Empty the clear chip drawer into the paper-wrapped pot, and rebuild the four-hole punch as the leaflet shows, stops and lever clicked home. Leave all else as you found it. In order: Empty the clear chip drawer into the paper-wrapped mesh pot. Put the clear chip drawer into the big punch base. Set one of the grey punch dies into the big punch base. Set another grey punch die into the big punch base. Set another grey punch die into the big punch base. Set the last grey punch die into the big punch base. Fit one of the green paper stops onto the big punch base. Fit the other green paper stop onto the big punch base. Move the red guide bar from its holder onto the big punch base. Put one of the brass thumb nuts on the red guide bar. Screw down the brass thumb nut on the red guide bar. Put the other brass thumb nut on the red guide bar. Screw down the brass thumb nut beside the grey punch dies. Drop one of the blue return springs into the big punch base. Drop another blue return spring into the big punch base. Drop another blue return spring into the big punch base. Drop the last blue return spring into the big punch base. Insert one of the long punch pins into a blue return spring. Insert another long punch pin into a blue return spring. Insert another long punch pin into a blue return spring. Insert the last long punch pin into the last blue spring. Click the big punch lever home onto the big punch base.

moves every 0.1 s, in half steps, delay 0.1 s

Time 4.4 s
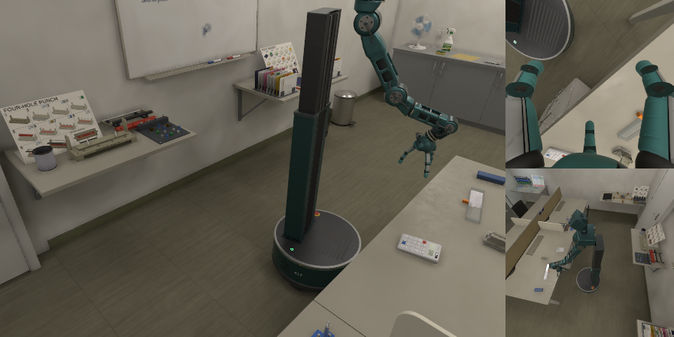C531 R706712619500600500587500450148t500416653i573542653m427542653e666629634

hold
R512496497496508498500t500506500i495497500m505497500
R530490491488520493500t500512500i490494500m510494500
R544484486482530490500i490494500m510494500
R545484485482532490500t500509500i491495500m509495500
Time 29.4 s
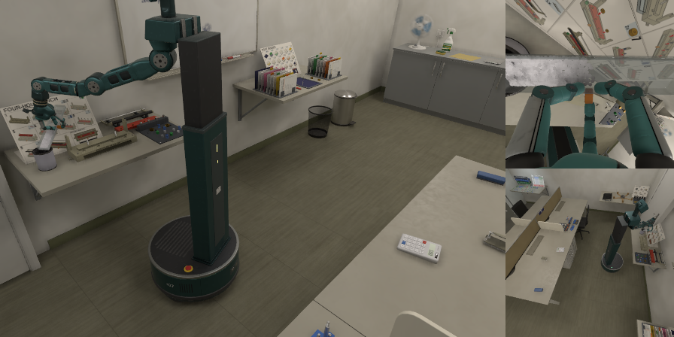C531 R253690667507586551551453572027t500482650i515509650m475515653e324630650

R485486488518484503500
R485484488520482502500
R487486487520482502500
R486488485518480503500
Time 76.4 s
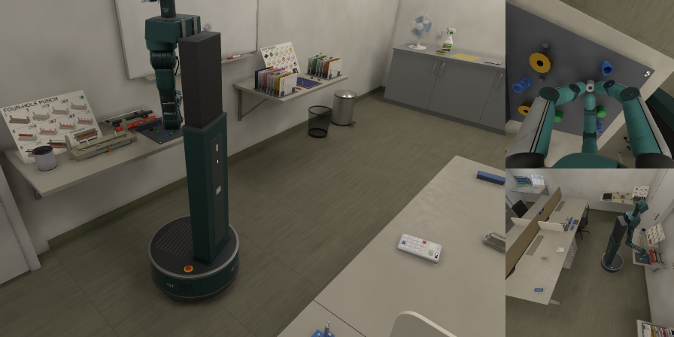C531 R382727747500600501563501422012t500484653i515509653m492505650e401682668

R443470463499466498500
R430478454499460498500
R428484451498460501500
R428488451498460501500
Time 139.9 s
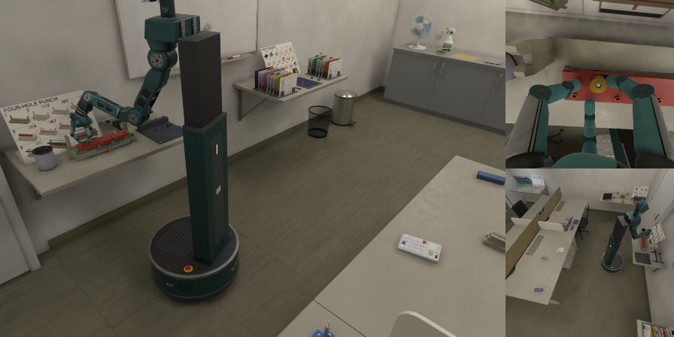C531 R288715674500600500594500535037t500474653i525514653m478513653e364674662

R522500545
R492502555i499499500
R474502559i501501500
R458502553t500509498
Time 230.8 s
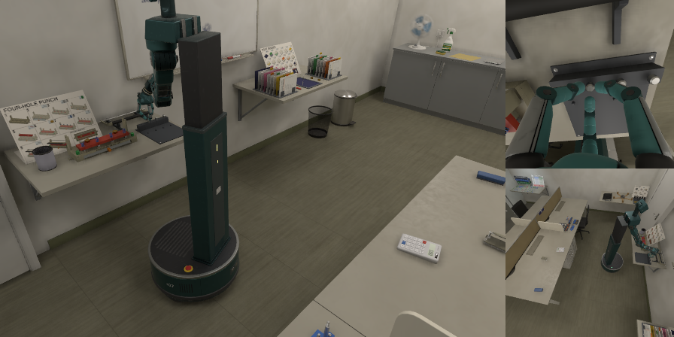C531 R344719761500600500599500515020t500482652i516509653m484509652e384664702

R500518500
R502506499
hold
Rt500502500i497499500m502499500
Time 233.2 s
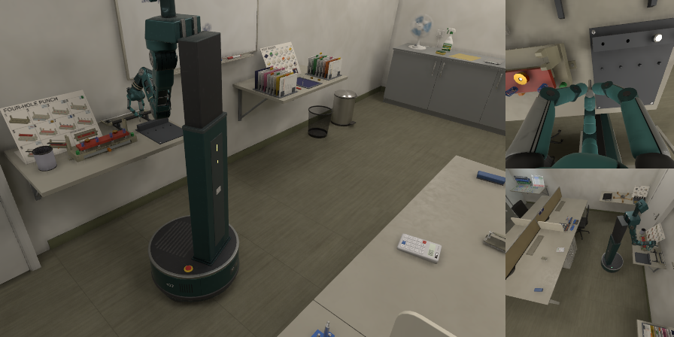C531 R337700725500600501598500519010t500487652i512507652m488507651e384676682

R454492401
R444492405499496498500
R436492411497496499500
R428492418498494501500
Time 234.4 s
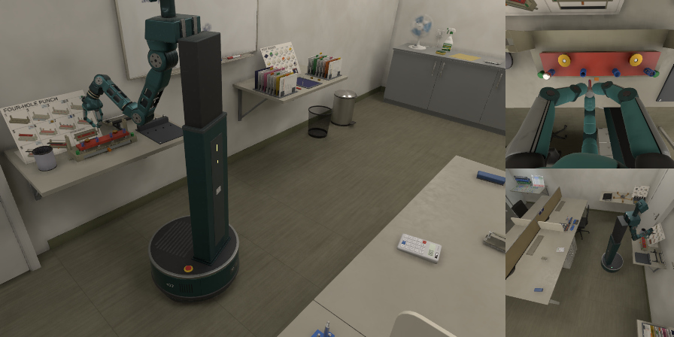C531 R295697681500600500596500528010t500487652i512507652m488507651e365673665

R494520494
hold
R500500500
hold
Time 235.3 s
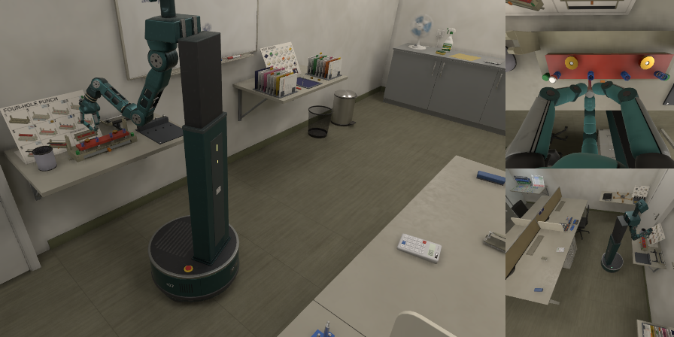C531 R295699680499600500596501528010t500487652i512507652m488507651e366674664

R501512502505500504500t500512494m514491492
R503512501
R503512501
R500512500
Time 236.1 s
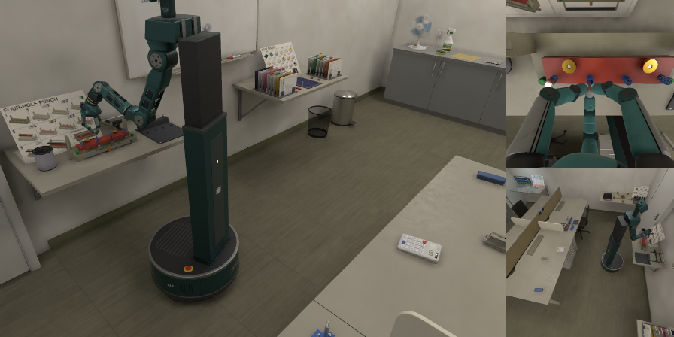C531 R295704681497600502596502528010t500487651i512507652m488507652e369676663

R500512500
R502512499
R500512500
R500512500
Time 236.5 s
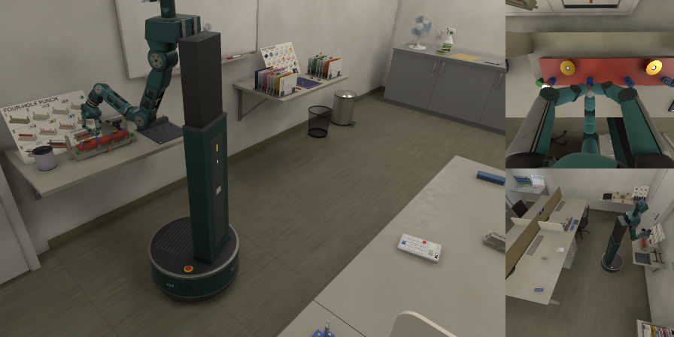C531 R295706680498600502596502528010t500487651i512507652m488507652e370676663

R500512500
R500512500
R500510500
R500512500
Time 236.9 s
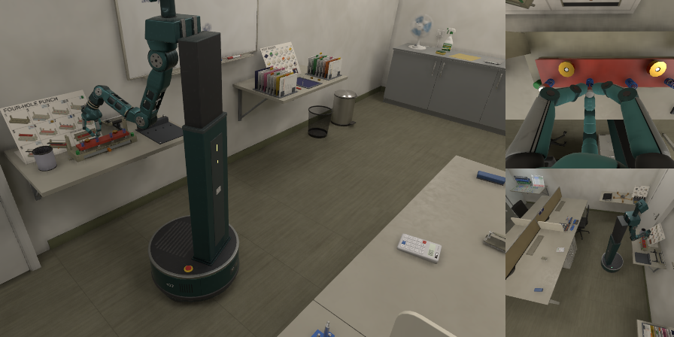C531 R295709681497600502596502528010t500487651i512507652m488507652e371676662

R500512500
R500512500
R500508500
hold
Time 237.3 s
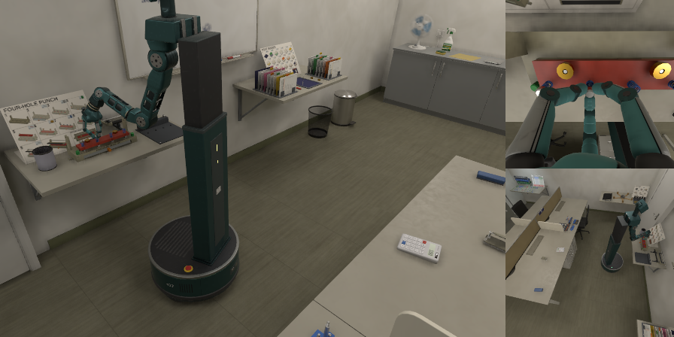C531 R295711681497600502596502528010t500487651i512507652m488507652e371677662

hold
Rt500506497i492495496m507495497
Rt500501500i499500500m501500500
Rt500499500i501500500m499500500
Rt500498500i501501500m499501500
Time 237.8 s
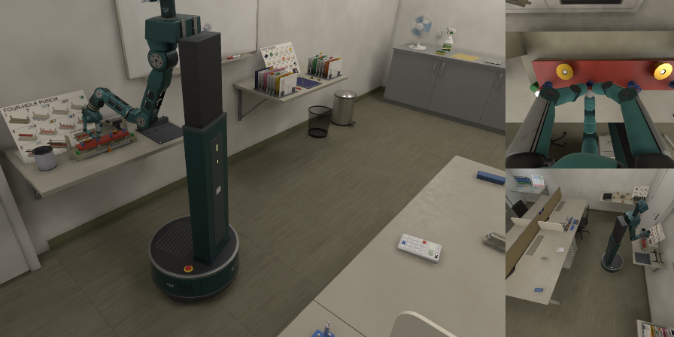C531 R295711681497600502596502528012t500486652i513507652m487507652e371677662

R500504500t500498499i502501499m498501499
Rt500498500
Rt500498500i502501500m498501500
hold
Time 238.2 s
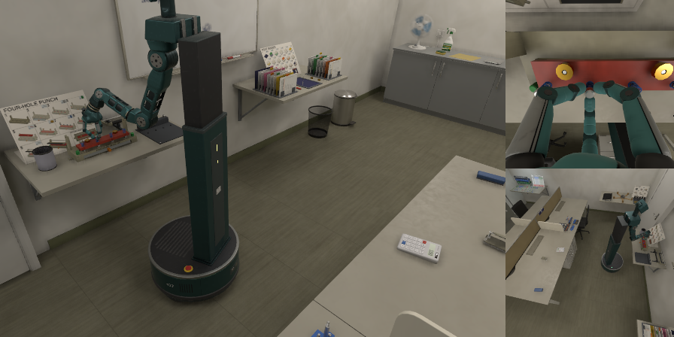C531 R295712681497600502596502528017t500483652i515508652m485508651e371677662

R501488502i502501501
R504468502t500499501m499501501
R520458516
R545466538t500499500
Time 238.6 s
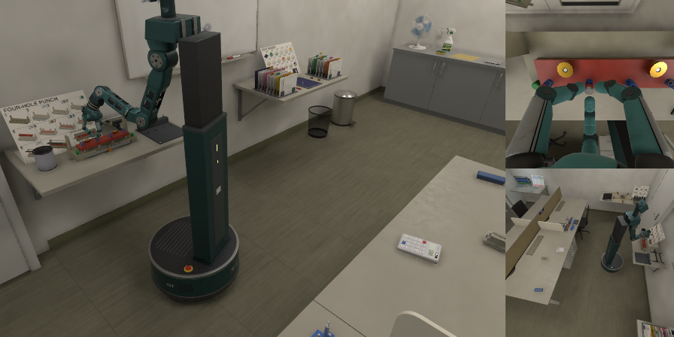C531 R296707682497600502596502528020t500482652i516509653m484509652e371676663

R567482557t500499500
R580496565499502498500
R581504567
R584508568
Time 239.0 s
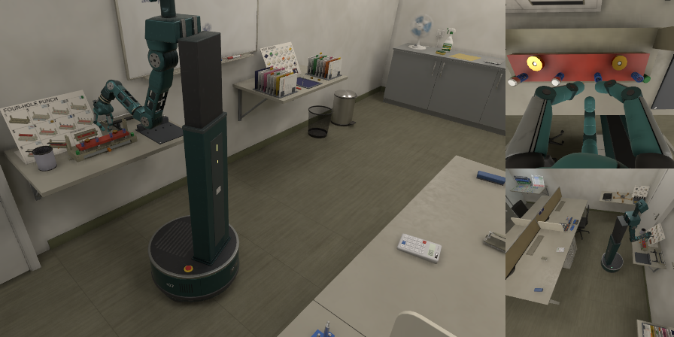C531 R311705694497600502596502527021t500481652i516509653m484509653e379679666

R583508570499502498500t500501500
R581506574
R577506579501502497500
R573506581501502497500
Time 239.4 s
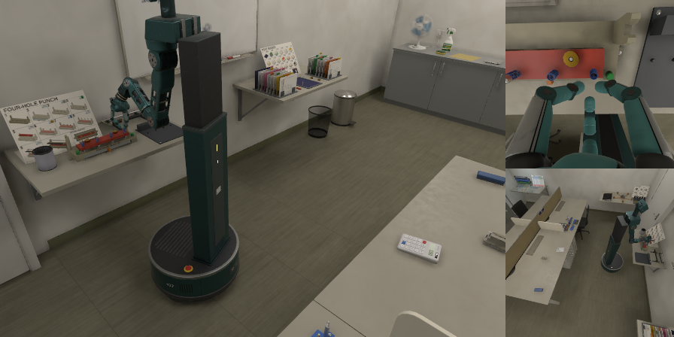C531 R330706711498600502597501526020t500482652i516509653m484509653e386680670

R567506586
R561508592499502498500
R554506596
R551506598
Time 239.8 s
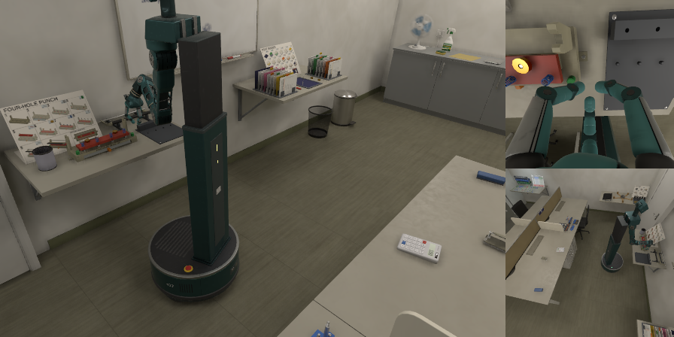C531 R342708730498600501597501525020t500482652i516509653m484509653e388677679

R545506600502502499500
R543506601
R541506602501502497500
R540504603499502498500
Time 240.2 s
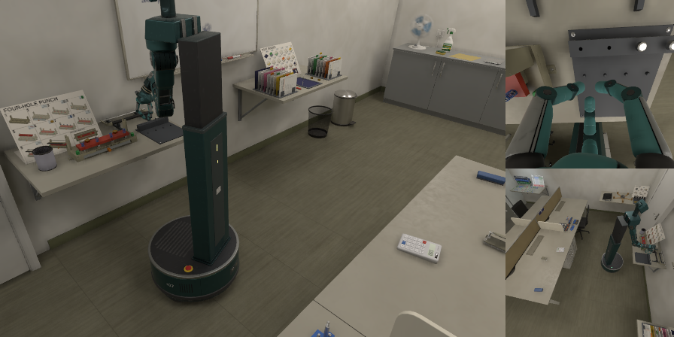C531 R351709751499600500597501524020t500482652i516509653m484509653e389671693

R541504605
R541506602502502499500
R540506600502502499500
R538508597502502499500
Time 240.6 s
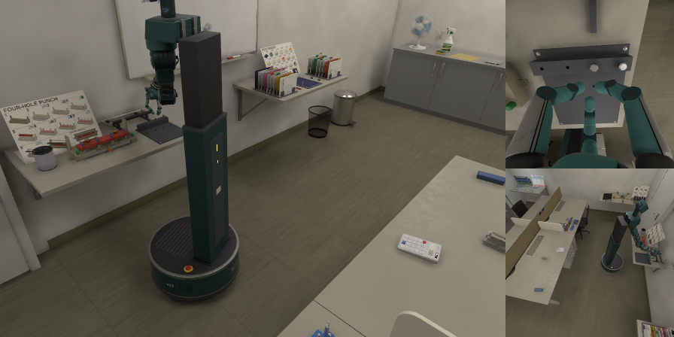C531 R358710769500600500597500522020t500482652i516509653m484509653e390659709

R530512576500502500500
R520524542
R508526516
R502518503
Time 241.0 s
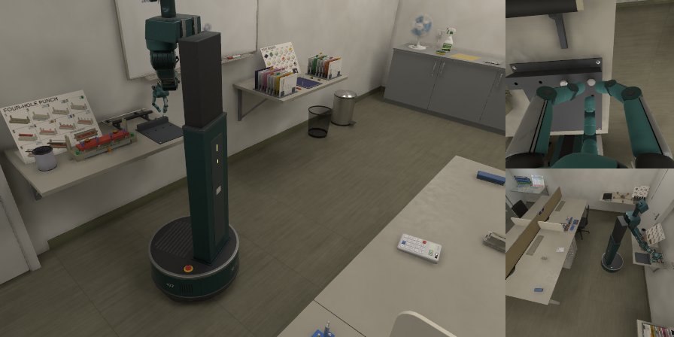C531 R363714780500600499598501522020t500482652i516509653m484509653e391647720

hold
hold
hold
hold
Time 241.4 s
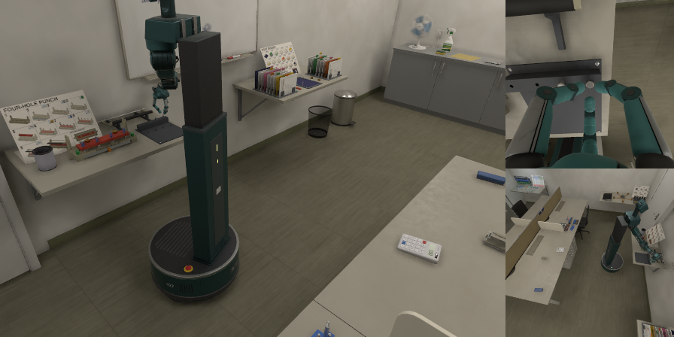C531 R363715780500600500598500522020t500482652i516509653m484509653e391646720

R500500500
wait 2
R500514500
R500526500
R500532500
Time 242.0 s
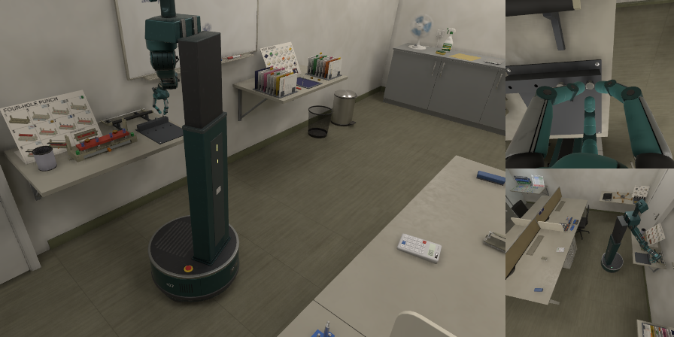C531 R363718780500600500598500522020t500482652i516509653m484509653e391645721

R500528500
R500518500
hold
hold
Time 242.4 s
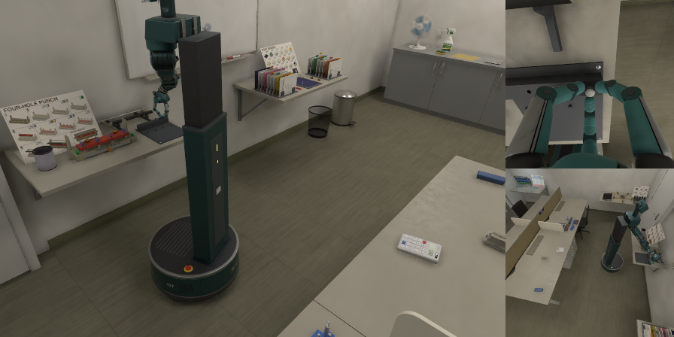C531 R363721780500600500598500522020t500482652i516509653m484509653e391642723

Rt500502500i497498500m503498500
Rt500505500i495497500m505497500
hold
Rt500505500i495497500m505497500
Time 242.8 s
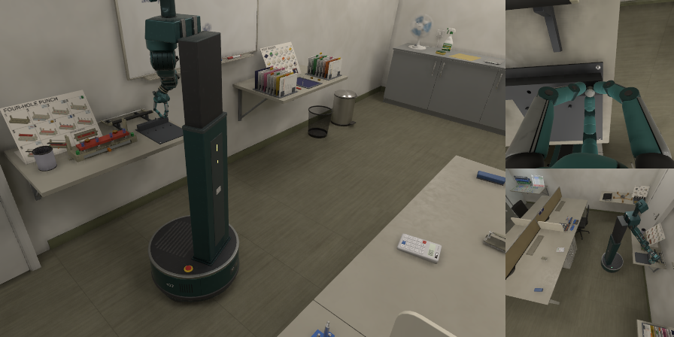C531 R363721780500600500598500522013t500486653i513508653m487508653e391642723

Rt500502499i496498498m504498498
Rt500507496i490494494m510494494
Rt500511493i484491489m516491489
Rt500512493i483490489m517490489
R500494500i484491490m516491490
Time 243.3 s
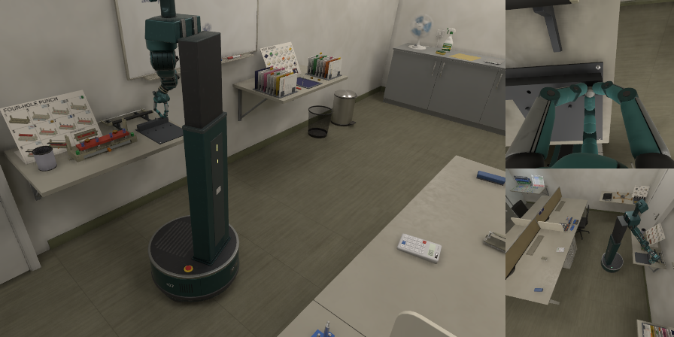C531 R363721780500600500598500522010t500487651i512507652m488507652e391642723

R500472500
R500448500
R500436496
R494436487
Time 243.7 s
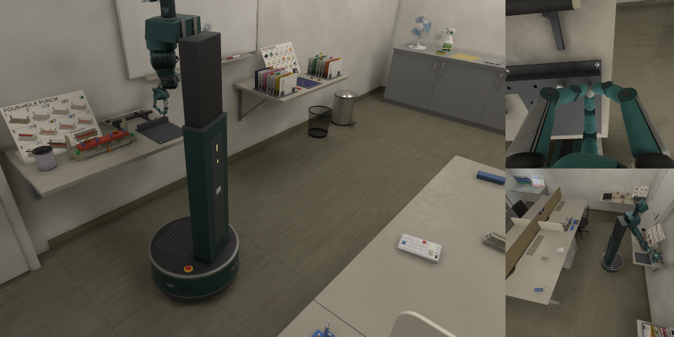C531 R363712780500600500598500522010t500487651i512507652m488507652e391647719

R475450461
R458464434
R446478416499498498500
R443484411
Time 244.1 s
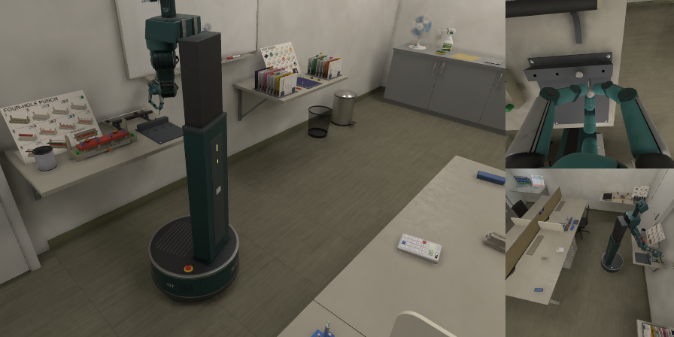C531 R354704767500600500597500522010t500487651i512507652m488507652e389658710

R442488409500496500500
R441488407
R441488407
R441488407498498501500
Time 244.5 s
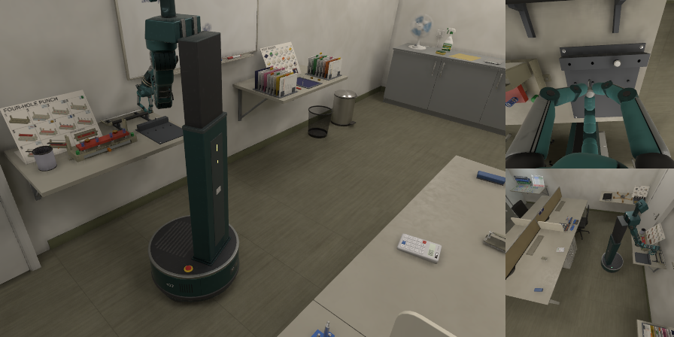C531 R344702750500600501597500524010t500487651i512507652m488507652e384667697

R441490407
R441490407500498500500
R441488407500498500500
R442488409
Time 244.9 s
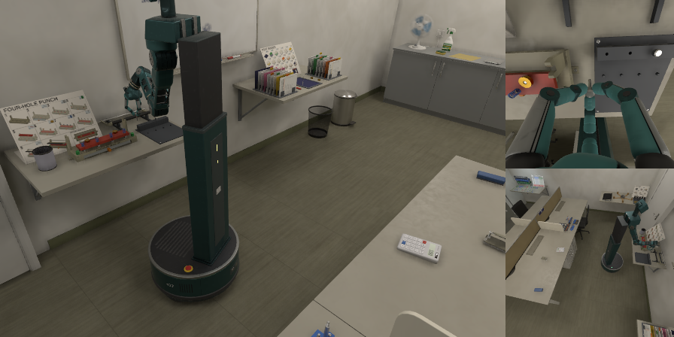C531 R330699729500600501597500525010t500487651i512507652m488507652e380673686

R441488407498498501500
R440490406
R441488407498496501500
R441490407
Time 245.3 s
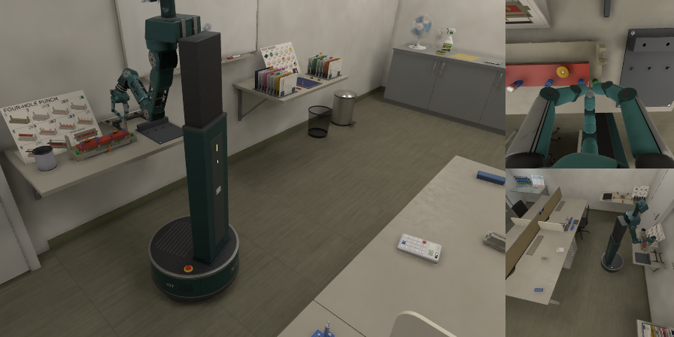C531 R318697709500600500596500527010t500487651i512507652m488507652e376675677

R443490411
R448494419500498500500
R466508446
R483520473
